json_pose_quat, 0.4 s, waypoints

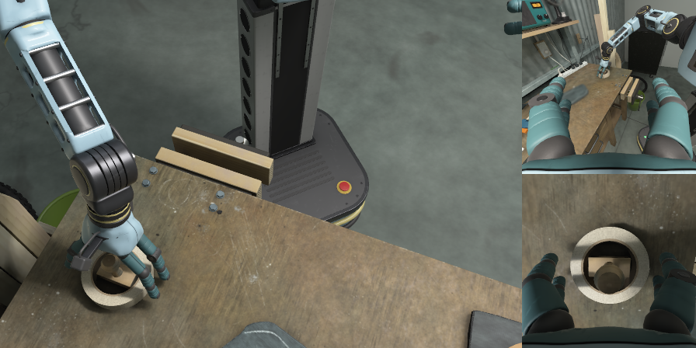R 397 -545 29, 23 -21 -95, -69 -73 0, 112, tips 19 -74 126, 19 74 127, -19 74 127, -19 -74 127. L 476 44 359, -24 -94 -25, -95 28 -13, 112, tips 19 66 131, 19 -66 131, -19 -66 131, -19 66 131. Camera 745 -452 850, -44 20 -87, 41 91 1
{"right": {"position": [0.397, -0.545, 0.029], "rotation": [0.058, 0.918, -0.364, 0.147], "gripper": 0.112, "thumb": [0.019, -0.074, 0.126], "index": [0.019, 0.074, 0.127], "middle": [-0.019, 0.074, 0.127], "ring": [-0.019, -0.074, 0.127]}, "left": {"position": [0.476, 0.044, 0.359], "rotation": [0.456, 0.440, -0.658, 0.407], "gripper": 0.112, "thumb": [0.019, 0.066, 0.131], "index": [0.019, -0.066, 0.131], "middle": [-0.019, -0.066, 0.131], "ring": [-0.019, 0.066, 0.131]}}

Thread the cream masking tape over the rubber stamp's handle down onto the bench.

{"right": {"position": [0.387, -0.535, 0.105], "rotation": [0.059, 0.917, -0.362, 0.154], "thumb": [0.019, -0.075, 0.126], "index": [0.019, 0.075, 0.126], "middle": [-0.019, 0.075, 0.126], "ring": [-0.019, -0.075, 0.126]}, "left": {"position": [0.476, 0.044, 0.360], "rotation": [0.456, 0.439, -0.658, 0.408]}}
